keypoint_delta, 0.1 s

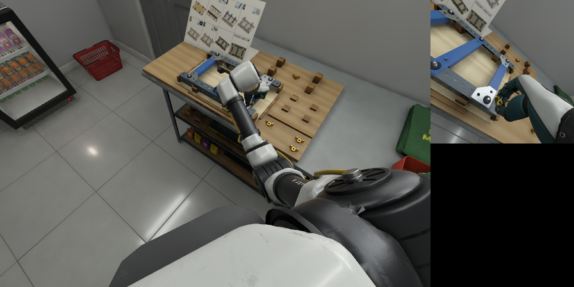R 141 582 570, 0 100 -1, 60 1 80, 8, tips 15 34 125, 24 57 125, 7 57 125, -10 43 56, -22 42 51. Base. Head -26 57. Camera 709, 0 84 54, 100 0 0

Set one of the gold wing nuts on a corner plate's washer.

R484515518504500508496500495t502515495i498492497m499493497r500500500l500500500 B500500500
